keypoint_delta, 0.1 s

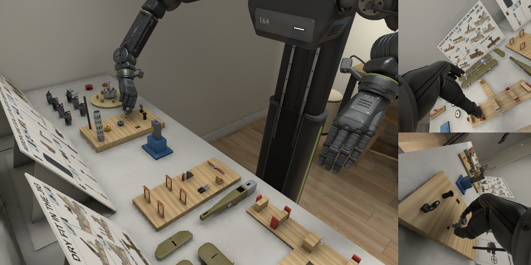R -250 523 943, -25 92 -29, 56 -11 -82, 20, tips 12 16 105, 12 58 105, 5 38 54, -8 35 48, -18 35 43. L 271 307 426, 0 100 0, 73 0 68, 81, tips 13 10 103, 18 -89 104, 3 -90 105, -11 -90 102, -24 -88 86. Base. Camera 1384, 2 54 84, 100 -4 0

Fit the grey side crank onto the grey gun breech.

R502495506524498467497492489t500508499i501491498m500500500r500499501l500500500 L500500500500500500500500500 B500500500
